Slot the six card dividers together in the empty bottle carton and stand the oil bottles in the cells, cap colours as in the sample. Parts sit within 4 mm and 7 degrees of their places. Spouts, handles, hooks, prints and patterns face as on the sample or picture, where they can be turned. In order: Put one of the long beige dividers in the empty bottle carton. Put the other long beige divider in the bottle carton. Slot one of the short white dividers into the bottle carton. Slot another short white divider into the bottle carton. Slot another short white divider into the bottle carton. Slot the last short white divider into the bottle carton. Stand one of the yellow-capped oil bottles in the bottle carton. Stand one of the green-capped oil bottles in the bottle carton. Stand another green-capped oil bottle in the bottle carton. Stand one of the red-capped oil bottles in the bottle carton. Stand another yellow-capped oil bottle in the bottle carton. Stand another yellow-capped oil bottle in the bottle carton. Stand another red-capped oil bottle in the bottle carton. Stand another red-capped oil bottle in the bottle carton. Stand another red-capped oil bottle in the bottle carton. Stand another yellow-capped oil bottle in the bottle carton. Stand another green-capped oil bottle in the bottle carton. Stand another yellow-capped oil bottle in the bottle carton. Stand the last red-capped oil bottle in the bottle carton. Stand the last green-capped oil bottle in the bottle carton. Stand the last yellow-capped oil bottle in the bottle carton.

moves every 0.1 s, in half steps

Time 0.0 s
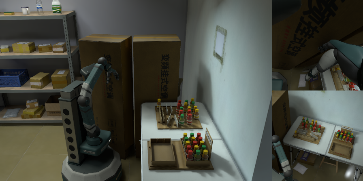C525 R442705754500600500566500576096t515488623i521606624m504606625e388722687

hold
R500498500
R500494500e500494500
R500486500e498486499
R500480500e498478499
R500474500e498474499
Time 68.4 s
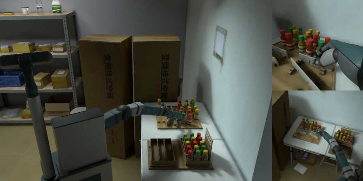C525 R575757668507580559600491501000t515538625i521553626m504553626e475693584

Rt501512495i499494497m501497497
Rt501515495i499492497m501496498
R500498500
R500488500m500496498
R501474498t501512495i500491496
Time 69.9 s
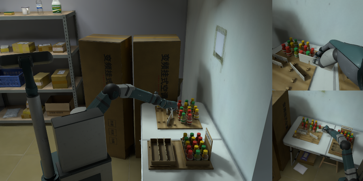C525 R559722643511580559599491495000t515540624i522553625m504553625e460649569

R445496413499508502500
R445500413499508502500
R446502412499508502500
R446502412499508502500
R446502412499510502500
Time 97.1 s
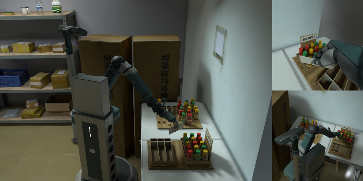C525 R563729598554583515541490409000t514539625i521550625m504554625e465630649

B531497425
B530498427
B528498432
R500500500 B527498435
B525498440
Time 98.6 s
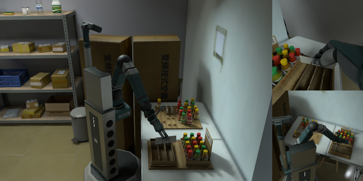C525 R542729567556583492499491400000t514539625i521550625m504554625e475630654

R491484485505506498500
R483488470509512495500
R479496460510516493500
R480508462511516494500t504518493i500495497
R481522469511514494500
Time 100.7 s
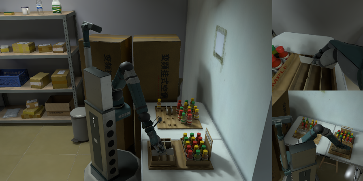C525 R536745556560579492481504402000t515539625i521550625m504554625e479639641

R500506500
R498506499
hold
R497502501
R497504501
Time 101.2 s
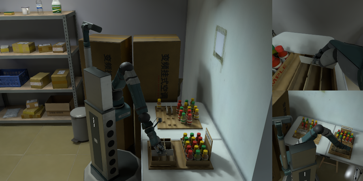C525 R536746556560579491481504402000t515539625i521550625m504554625e479639640

R497508501
R497512501500500500500
R500514500
R499512502
R499508502
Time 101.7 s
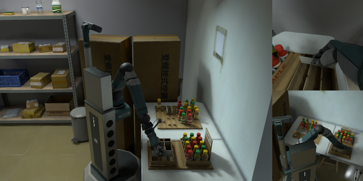C525 R536748556560579491481504402000t516539625i521550625m504554624e480640639

hold
hold
R497506501
hold
hold
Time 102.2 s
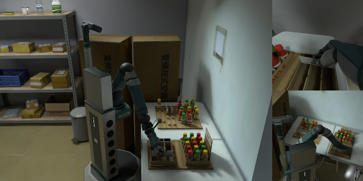C525 R536748555560579491481504402000t516539625i521550625m504554624e480640639

R499508502
R502512501502500501500
R502516501
R499518502
R498520504
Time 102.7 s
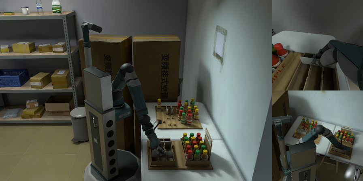C525 R537750555560580492481504402000t516539625i522550625m504554624e481641638

R497522501
R499522502
R499526502
Rt500517494i499492496
hold
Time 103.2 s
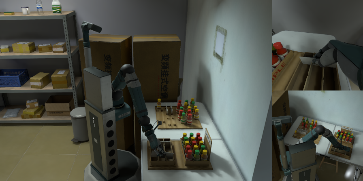C525 R536751555560579491481503402000t517539625i522550626m504553624e481642637

hold
R499518502
R499512502
R499506502
R499504502
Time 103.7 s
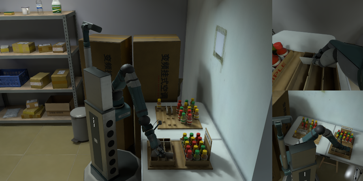C525 R536751556560579491481504402000t516539625i522550625m504554624e481642637

R499504502
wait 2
Rt501509497i499496498m500498499
Rt501500500i500501500m500499500
Rt500498500i500502501m500502500
R499504502t500496500i500505501m500505500
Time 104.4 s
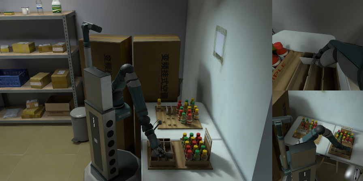C525 R536751556560580492481504402001t516537625i522550626m504554625e481642637

Rt499491500i500514501m500512501
Rt499491499i500517500
Rt499496499i499512498m500505500
Ri499505499
Ri500499500m500498500
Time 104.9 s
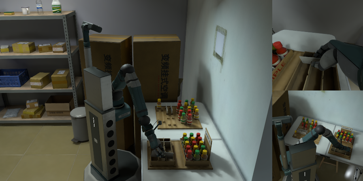C525 R536751556560580492481504402020t515530624i521565626m504564625e481642637

Ri500498500
R496498498499500502500
R491494500498498505500
R486492502497494507500
R484492501495492511500
R484494501495492511500
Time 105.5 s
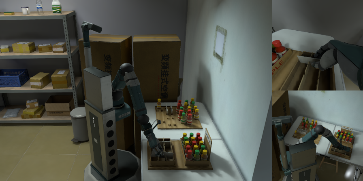C525 R533750556556583492484501401018t515530624i521563625m504563625e479640638

R484496501495492511500
R485496500495492511500
R485496500495492511500
R484496501493492510500
R484496501493492510500
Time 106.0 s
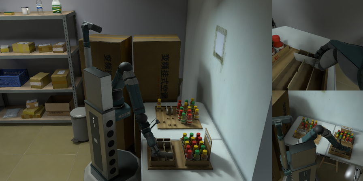C525 R529749556548587491492494400018t515530624i521563625m504563625e477639640

R484498501495492511500
R485500500496494509500
R489500499
R496500500
hold
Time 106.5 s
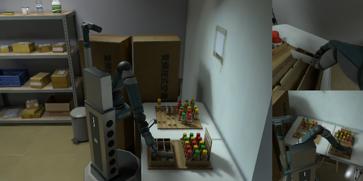C525 R525749556543590490497491400018t515530624i521563625m504563625e476638640

hold
hold
Rt500504500i500495500m500495500
hold
Ri500495500m500495500
Rt500504500i500495500m500495500
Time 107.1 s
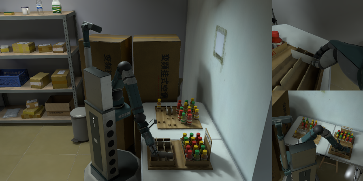C525 R525749556543590490497491400010t515533624i521558625m504558625e476638640

Ri500495500m500495500
Rt500503500i500495500m500495500
Rt500504500i500494500m500495500
Rt500504500
Rt500504500
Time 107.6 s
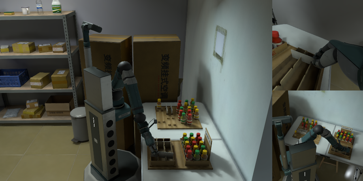C525 R525749556543590490497491400000t515537625i521552626m504552626e476638640

Rt500504498i500496498m500498498
Rt501509497i499493497m500497498
Rt502514494i499490495m500495497
Ri499491496
Ri499491496
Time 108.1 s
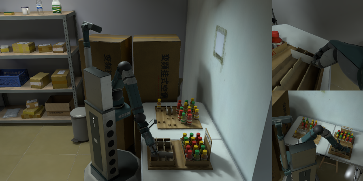C525 R525749556543590490497491400000t515538624i521551625m504551625e476638640

hold
Rt501513496
hold
R500502500
R497506501
R497508501
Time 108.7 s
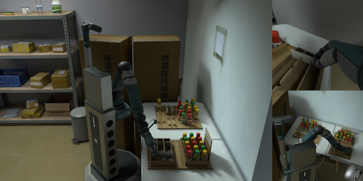C525 R525749556543590490497491400000t515538624i521551625m504551625e476638640

R497510501
R497514501
R498512499
R498508499
hold
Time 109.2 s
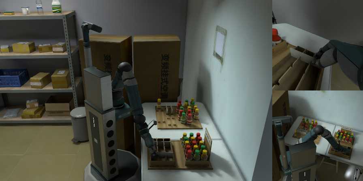C525 R525751556543590490497491401000t515538624i521551625m504551625e477639639

hold
Rt500507498i500495499m500497499
Rt500499500i500499500m500499500
Rt500498500i500502500m500502500
Rt500496500i500505500m500504500
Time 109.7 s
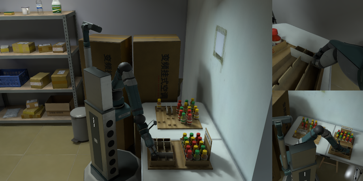C525 R525752556543590490497491400001t515536624i521552626m504552626e477639639

Rt500492500i500513501m500510501
Rt500491500i500512500m500511500
R500500500t500496500i500507499
Ri500502499m501503499
hold
hold
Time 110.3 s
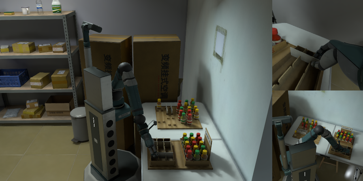C525 R525752556543590490497491400019t515530624i521563625m504563625e477639639

R502496501
R508490501
R517488501499500497500
R527492499499500493500
R531498499500500491500
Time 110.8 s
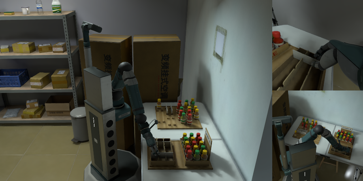C525 R528750556545589490497491401018t515530624i521564625m504563625e477639639

R532502502501500492500
R526504501501500494500
R517506501
R509506500499500497500
hold
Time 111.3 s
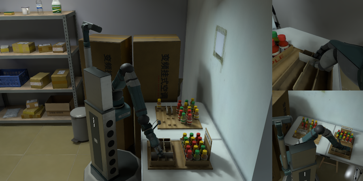C525 R534751556549586490496491401018t515530624i521564625m504563625e480641638

hold
hold
Rt500505500i500496500m500495500
hold
Ri500496500
Rt500504500i500496500m500495500
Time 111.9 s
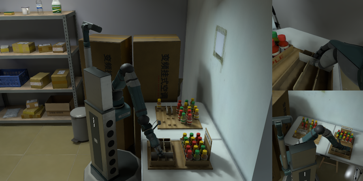C525 R534751556550586490496491401010t515534624i521560625m504559625e480641638

Rt500504500i500496500m500495500
Ri500495500m500495500
Rt500504500i500495500m500495500
R502500501t500504500i500495500
Rt500500499i500497500m500499500
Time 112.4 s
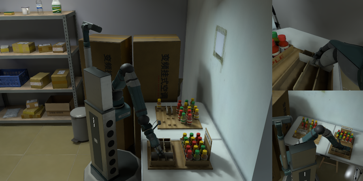C525 R534751556550586490496491401000t515538625i521554626m504553626e480641638

Rt500505498i499497498m500498498
Rt501511496i499495497m500496497
Rt502515495i499493496
Rm500496498
hold
Rt501512496m500495498
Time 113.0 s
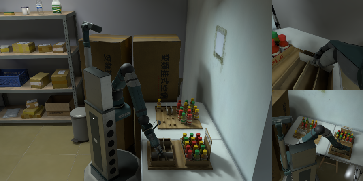C525 R534751556550586490496491401000t515540624i521553625m504553625e480641638

hold
hold
R500506500
R498514499
R498520499
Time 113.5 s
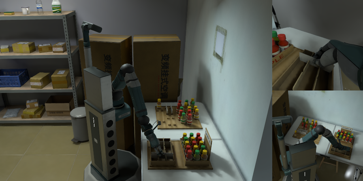C525 R534752556550586490496491401000t515540624i521553625m504552625e481642637

R500520500
R499520502
R500518500
R500514500
hold
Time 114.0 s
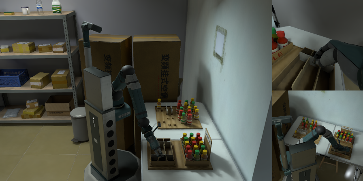C525 R534756556550586489496490401000t515540624i521553625m504552625e482643635

hold
Rt500506498i500496499m500498499
Rt500501500i500499500m499500500
Rt500498500i500502500m500502500
Rt500496500i500504500m500505500
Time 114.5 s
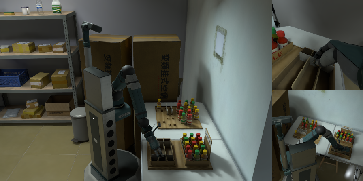C525 R534756556549586489496490401000t515538624i521554625m504553625e482643635

Rt500496500i500505500m500505500
hold
Ri500501500m500505501
Rm500506502
Rm500507502
Rm499506502
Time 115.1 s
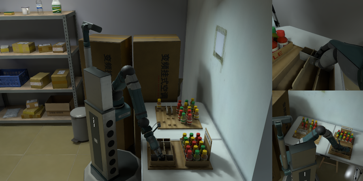C525 R534756556549586489496490401007t515535624i521558625m505555624e482644635

R502498501m499506502
R502486501
R504462502
R506436505
R516422514499498497500t500499500i500501500m500500499
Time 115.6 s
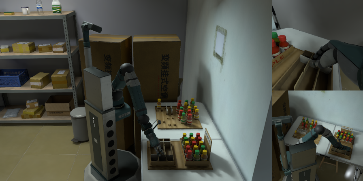C525 R534748556550586490496491401010t515535624i521558625m504561626e479639640

R527424523497494497500i500502500
R543438535497490497500
R559454549497486497500t500499500
R572470559497484497500
R579486567498482495500
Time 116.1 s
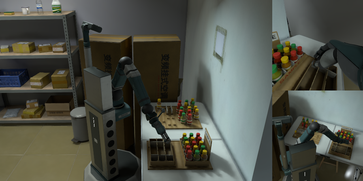C525 R547733567553584493506488401012t515534624i521560625m504561625e478633651

R581496568496482494500
R580502565498482495500
R570508558500484496500
R559512549500486496500
R542514534499490497500
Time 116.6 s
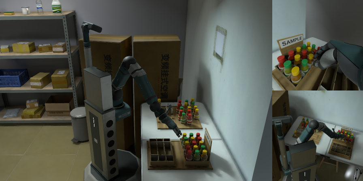C525 R566734584557582500520485403012t515533624i521560625m504561625e485633655

R524514520
R511510509
R505504504
R501500503500500500500
hold
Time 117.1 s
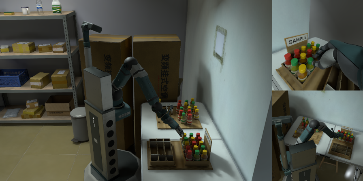C525 R569736586558582501522485404012t515533624i521560625m504561625e487634654

hold
B499500502
B495500508
R500500500 B488500518
B482500528
R500500500 B477499537
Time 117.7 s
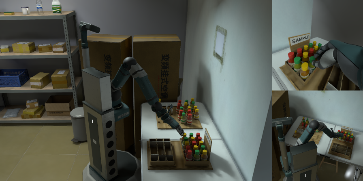C525 R570736590558582504527485405012t515533624i521560625m504561625e484634653

B472499545
R502500501 B467498551
R500500500 B462498558
B458498564
R500500500500500500500 B455497569
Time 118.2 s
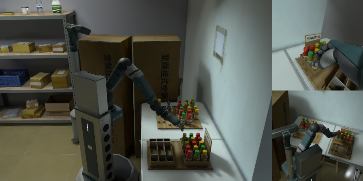C525 R572736605556582516546485413012t515533624i521560625m504561625e475634649

B453497575
R499500502 B451496577
B449496578
B448496578
B449496578
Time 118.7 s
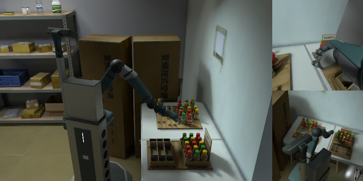C525 R568736626548582531570485430012t515533624i521560625m504561625e463634639

R502500501 B450496578
B451496575
B453496571
B456497567
B460497561
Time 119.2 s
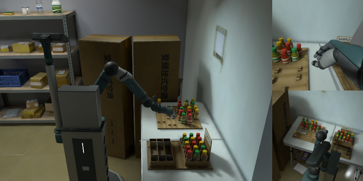C525 R560736644537582544587485453012t515533624i521560625m504561625e454634627

B464498555
B469498547
R500500500 B474498540
R500500500 B479498532
B485499523
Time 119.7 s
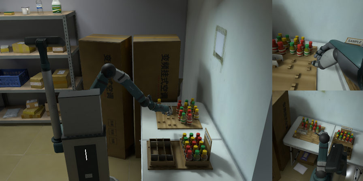C525 R552736654529582550594485469012t515533624i521560625m504561625e451634618

B491499514
R502500501
hold
hold
hold
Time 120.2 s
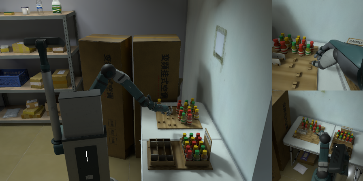C525 R551736655528582550595485471012t515533624i521560625m504561625e451634617

hold
hold
hold
hold
R501490507 B500500500
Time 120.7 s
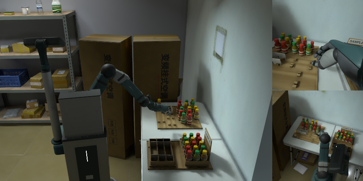C525 R551736655528582550595485471012t515533624i521560625m504561625e451634617

R503480517500498500500
R507474543501494498500
R511476567502488496500
R515482588502486496500
R518488600503486497500
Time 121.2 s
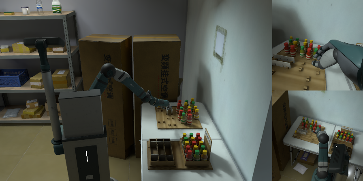C525 R553731666526581553596484477012t515533624i521560625m504561625e451635621

R516494604503486497500
R515498606504486495500
R515500606504486495500
R517502607504486495500
R515506606504488495500
